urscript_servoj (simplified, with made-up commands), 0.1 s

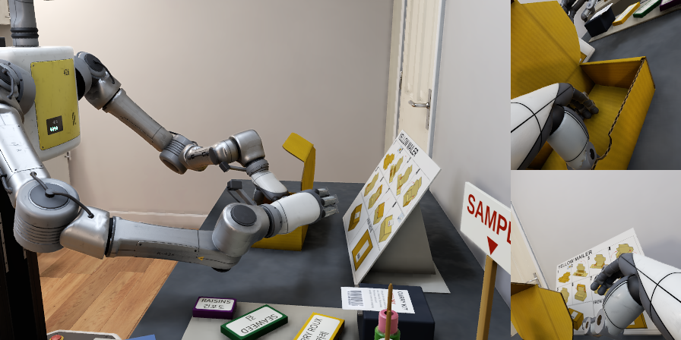R joints 41 46 -51 68 2 25 118, 786 -195 916, 18 93 -33, 92 -4 38, 46, tips 13 19 134, 24 82 136, 7 82 135, -11 83 132. L joints 41 20 -42 94 32 -71 17, 680 19 778, 1 0 -100, -78 63 -1, 77, tips 11 -5 134, 24 -98 135, 6 -98 135, -12 -100 132. Torso joints 671. Base. Camera 796 -1255 1275, -12 96 -26, 99 12 -1
right: servoj([0.7111, 0.7960, -0.8831, 1.1875, 0.0359, 0.4295, 2.0579])
right: rq_move(141)
right: set_thumb([0.013, 0.019, 0.134])
right: set_index([0.024, 0.082, 0.136])
right: set_middle([0.007, 0.082, 0.135])
right: set_ring([-0.011, 0.083, 0.132])
left: servoj([0.7074, 0.3474, -0.7381, 1.6350, 0.5668, -1.2318, 0.2987])
left: rq_move(65)
left: set_thumb([0.011, -0.005, 0.134])
left: set_index([0.024, -0.098, 0.135])
left: set_middle([0.006, -0.098, 0.135])
left: set_ring([-0.012, -0.100, 0.132])
set_torso([0.671])
set_base([0.000, 0.000, 0.0000])

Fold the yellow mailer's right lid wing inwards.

right: servoj([0.7685, 0.8239, -0.9930, 1.1560, 0.0747, 0.4187, 2.2278])
right: rq_move(140)
right: set_index([0.024, 0.082, 0.135])
right: set_middle([0.007, 0.083, 0.135])
left: servoj([0.6978, 0.3456, -0.7422, 1.6213, 0.5685, -1.2182, 0.2926])
left: rq_move(60)
left: set_thumb([0.010, -0.004, 0.134])
left: set_index([0.024, -0.099, 0.135])
left: set_middle([0.006, -0.099, 0.136])
set_base([0.000, 0.000, -0.0001])
